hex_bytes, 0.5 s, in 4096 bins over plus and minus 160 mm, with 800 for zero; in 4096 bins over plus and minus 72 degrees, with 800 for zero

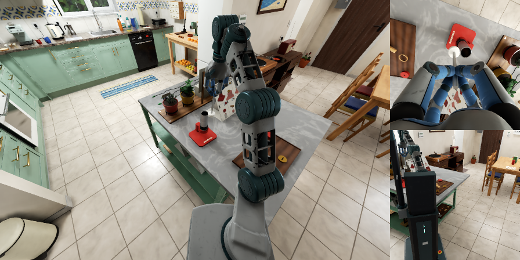R 97 350 577, -1 99 10, -22 -10 97, 4, tips 0 -11 157, 11 0 157, 0 13 157, -13 0 157. Base. Camera 754, 0 74 68, 100 0 0

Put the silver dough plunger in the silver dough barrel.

90B9A38827EC8046D2FFF800800800800800800800800800800800800800800800
